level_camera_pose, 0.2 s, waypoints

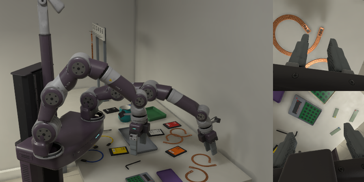R 17 701 1212, 0 100 0, -38 0 -92, 94. L 389 835 1413, 30 95 7, 43 -7 -90, 38. Base. Camera 923, 0 34 94, 100 -1 0
R504675553500600500462500408094 L597709603530595507543493410038 B500500500

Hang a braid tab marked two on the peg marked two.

L600717603533594510531499405038
